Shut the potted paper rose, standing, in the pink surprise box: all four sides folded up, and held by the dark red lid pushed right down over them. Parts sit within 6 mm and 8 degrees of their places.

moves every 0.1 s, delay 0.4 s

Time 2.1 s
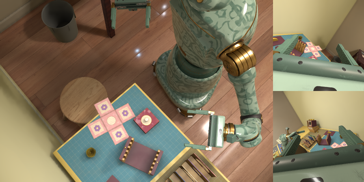C572 R491723382494507400401515507110e458763481 L541756298401506513511482598110e624813318

hold
B501498504
B505494515
R500500501 B510489530
R499500500 L499500500 B515483545
B520479557
B523475566
B525474571
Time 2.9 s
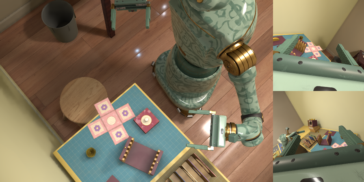C572 R490722380497507400401515504110e456763479 L543756298401506510509482598110e625813319

B526472575
B525473573
B524474569
B521478560
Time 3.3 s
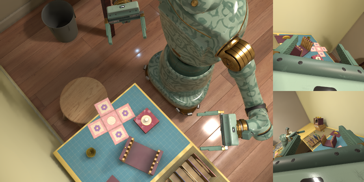C572 R488723366514507401402515487110e439763460 L554756295400506493492482598110e631813328

B518481551
B513486538
B508491523
hold
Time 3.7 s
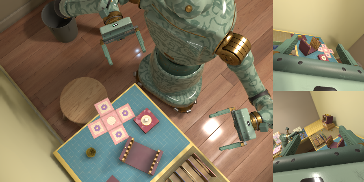C572 R489723350535507406407515467110e421763431 L568756294404506472471482594110e637813343

hold
hold
hold
hold
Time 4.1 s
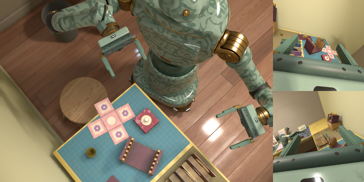C572 R490723342544507410411515458110e414763414 L575756294407506463462482591110e639813352

R497509497503500503460 L491501505503504500460
R495519493507500505460 L480503510507508500460
R492529490510501508460 L470506513511512501460
R490535488513500510474 L465507516514515501478
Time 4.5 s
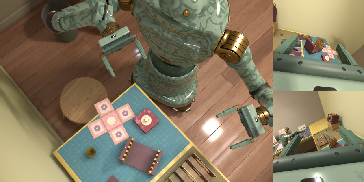C572 R490723343543507410411515458110e414763414 L575756294407506463463482591110e639813352

R488542486515499511500 L458510520518517499500
R486548486517498511500 L452513522521518496500e492490474
R485551486518498511500 L449516523521518493500e489487469
R485551486518497511500 L449519524519518489500e487485467
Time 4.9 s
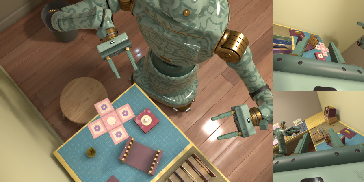C572 R488732339542521412409511460045e414763415 L565758298403509477475470592049e638812349

R486551487518497509500 L451522523514516486500e484481465
R485551488517497508500 L452526522508514483500e479480464
R485551489515498507500 L454530520502512481500e474479463
R485550488514498507500 L456533517496512479500e467478463
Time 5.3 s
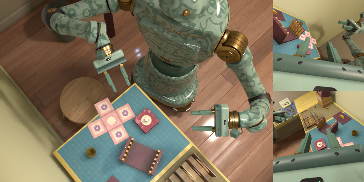C572 R482752333539548422409508459044e413763416 L545764308402519506495446584048e635808339

R485549488513499507500 L459537515489511478500e462478466
R485549488512499507500 L461540513483511477500
R486549490511499507500 L466543510478511477500
R486548490509499507500 L471544506474511478500
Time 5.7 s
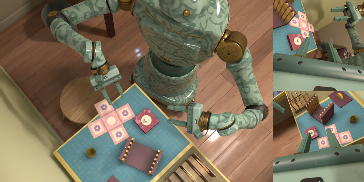C572 R476774328536569437410508457044e414765414 L525775317413541528496439579048e626801324

R489542491507498508500 L480539502474510482500
R491536494506497508500 L488532499476509485500
R495528496504497507500 L495526497480507488500
R496521498502498505500 L498519497485505491500
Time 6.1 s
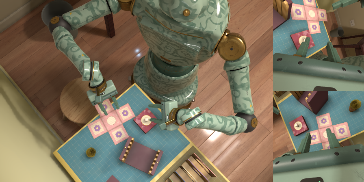C572 R469796323530582452410507457044e416768410 L509793322437573525494463593048e609791311

R498511499501499503500 L500510498491502495500
L500503500
hold
hold
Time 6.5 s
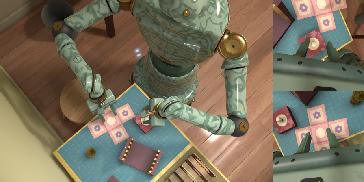C572 R466810321523588459412501453044e418770406 L504806321455589505501494600048e596783306

hold
hold
R501498501
L500499501
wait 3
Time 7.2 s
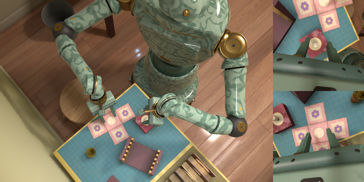C572 R465812321522589460412500453044e419771405 L504808321458591501502500600048e594781305

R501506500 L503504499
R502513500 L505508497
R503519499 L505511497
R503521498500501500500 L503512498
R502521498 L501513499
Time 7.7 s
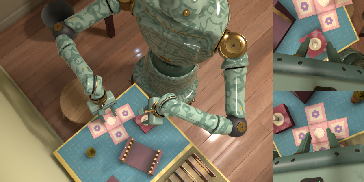C572 R466812321522589460412500453044e419771405 L504808321458591501502500600048e594781305

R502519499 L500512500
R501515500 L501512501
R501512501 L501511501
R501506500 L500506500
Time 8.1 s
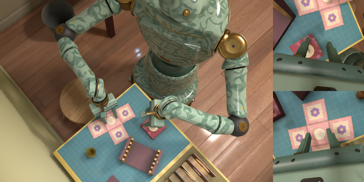C572 R467820320521589460412500453044e420775405 L506813320458591501502500600048e597784306

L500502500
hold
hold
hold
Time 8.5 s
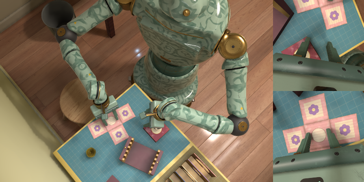C572 R467826320521589460412500453044e421778405 L506818320458591501502500600048e598786307

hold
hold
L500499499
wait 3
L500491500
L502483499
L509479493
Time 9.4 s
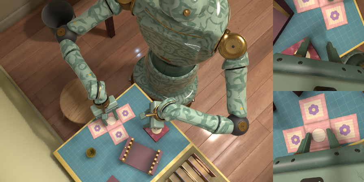C572 R467826320521589460412500453044e421778405 L506818320458591501502500600048e598786307

L518480485
L526490478e527494502
L528503477
L519514484
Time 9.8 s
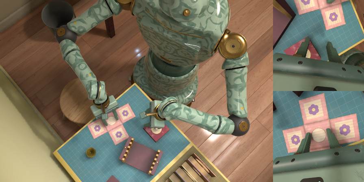C572 R467826320521589460412500453044e421778405 L506814319458591501502500600048e598785306

L507518494
R500503501 L501518499
L500513500
hold
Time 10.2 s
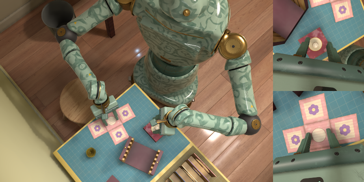C572 R467826320521589460412500453044e421778405 L517811310458591501502500600048e608782307

L500502500
L500500500
hold
L500499501500501500465
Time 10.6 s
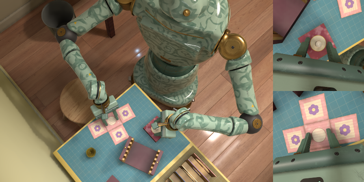C572 R467826320521589460412500453044e421778405 L517818310458591501502500600048e611785309

hold
L500500500500500500500
L500500500500500500492
hold
L500500500500500500492
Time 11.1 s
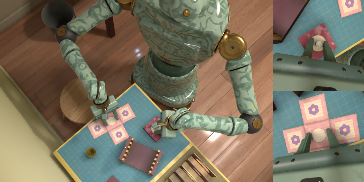C572 R467826320521589460412500453044e421778405 L517818310458591501503500600019e611785309

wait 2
L501493499
L505487497
R503503503500498500500 L515488492500499500500
R508503506500496500500 L525495487500498500500
R514503510501493500500 L525502487
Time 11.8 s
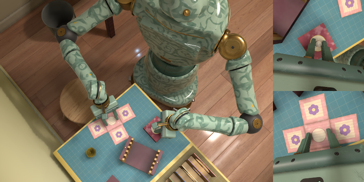C572 R467826320521589460412500453044e421778405 L518818310458591501503500600018e611785309

R518504513501491501500 L519506490
R520504516501489500500 L510509495
R522504517501487500500 L503509499
R524504518501486500500 L500506500
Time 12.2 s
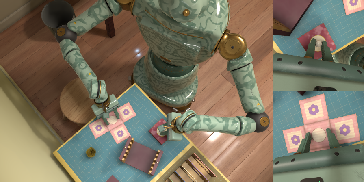C572 R469826321523589460413500450044e421778406 L525814305458591500501500600018e617782309

R524504518500487500500 L500502500
R522504517500488500500
R519504514501489501500
R515504511501492501500
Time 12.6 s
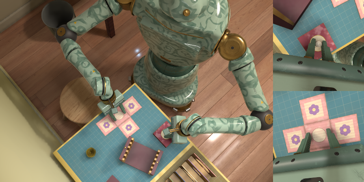C572 R477826327529589464423500437044e421778406 L528818303458591500501500600018e622782312

R510503509501495500500
R505498506500497500500
R503492503
R501488501
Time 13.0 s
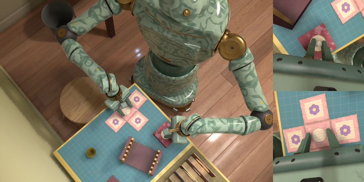C572 R486826333534589470434500425044e421779405 L528818303458591500501500600018e622782312

R501487501
R500492500
R500497500
hold
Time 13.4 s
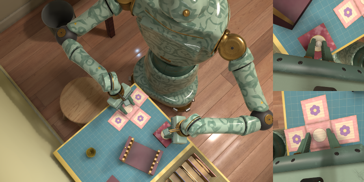C572 R488824334535589471437500423044e421778405 L528818303458591500501500600018e622782312

hold
R495499494500500500470 L500500501500500500530
R489498487
R485498482499500501500
R483498480498501501500 L500498500
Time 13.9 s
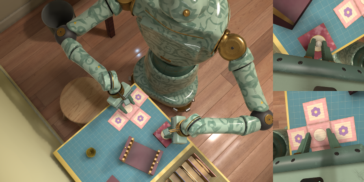C572 R488821334535589471437500423044e421776404 L528818303458591500501500600018e622782312

R483498479498501501500 L500490500
R483498479 L499482501
R482497478499501501500 L493479506501504502500
R482497479498501502500 L485481511501510503500
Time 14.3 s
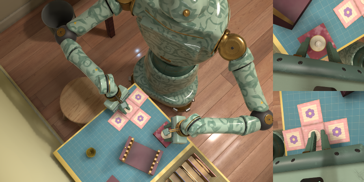C572 R483821330535589471437499423014e421775403 L528818303458591500501500600048e622782312

R482498478 L477488515501514504500
R483499479498501501500 L473496518502517505500
R484504482498501501500 L472500519503518506500
R488509486 L472500519502518506500
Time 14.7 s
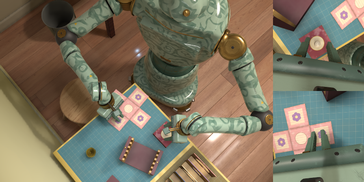C572 R476820321533589469436497423014e422774401 L527812304457590502503500600048e621780310

R494512492 L472500520502518506500
R498512497 L473500520502517506500
R500511501 L473502520502517507500
R500509501 L474505519502517506500
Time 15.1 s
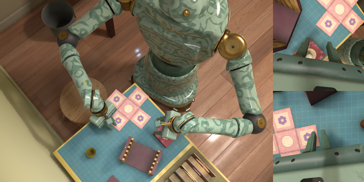C572 R468820312531589466435494424014e424773397 L517810311453587515526498596048e612782308

R500505501 L479515516502515505500
L484524511502511504500
L492527506501506502500e493517507
L497523502
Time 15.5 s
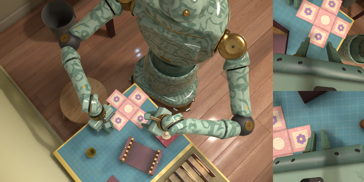C572 R467826310531589466435494424014e425775396 L505810320451582530550499586048e601785307

R501504500500500501500 L500518500
L501514500
L501508500
hold
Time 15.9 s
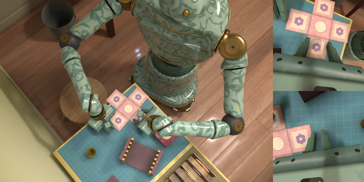C572 R466826310531589466435493424014e425776397 L498819325453579540564499577048e594790308

hold
R502502502
R503501504
R503499504
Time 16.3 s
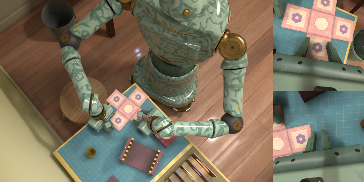C572 R467826310531589466435493424014e425776397 L498823325452578540564500576048e595793310

R502498503
R502493502
R503488503
R504483504501500499500
R506480507503500498500
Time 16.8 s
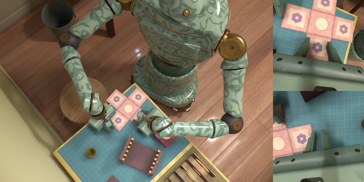C572 R467826311530589465435492424014e425776397 L498823325452578540565500576048e595793310

R509479510505499496500
R512478514507499494500
R515481518509500493500
R517485520509500493500
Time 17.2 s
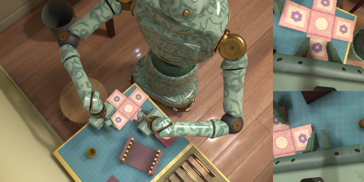C572 R467822311530589465435492424014e424773397 L498823325453578540565500576048e595793310

R518491522508500493500
R519495523507500494500
R518502523505499496500
R517506521
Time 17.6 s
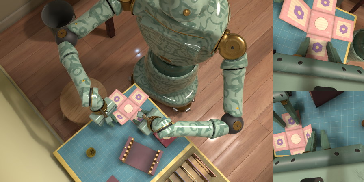C572 R472813316536589473435503424014e423769397 L498823325453578540565500576048e595793310

R516511520500500500500
R514515517498500501500
R510520512497500503500
R506523507496500504500
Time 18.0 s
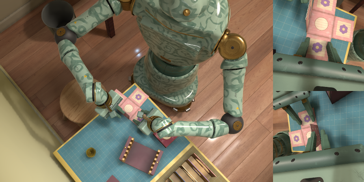C572 R479811325544588481436516425014e422770399 L498823325453578540565500576048e595793310

R502523502496500504500
R499519499496500503500
R496505495
R494490492
